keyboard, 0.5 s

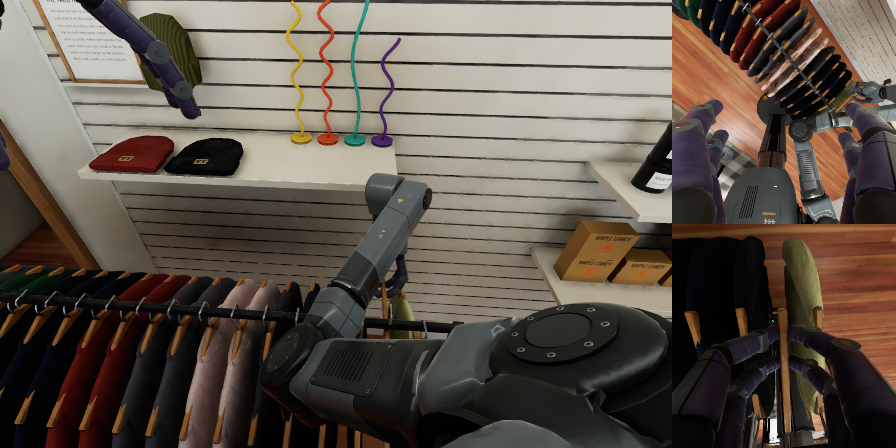R 125 687 556, 4 96 -28, 99 -7 -9, 5, tips 22 -13 175, 22 11 175, -22 12 175, -22 -12 175. L -248 139 332, 0 100 0, 76 0 65, 151, tips 22 88 176, 22 -88 176, -22 -88 176, -22 88 176. Camera 1765, 0 65 76, 100 0 0

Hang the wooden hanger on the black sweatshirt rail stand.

R> a1 f25 s8 k2 x5
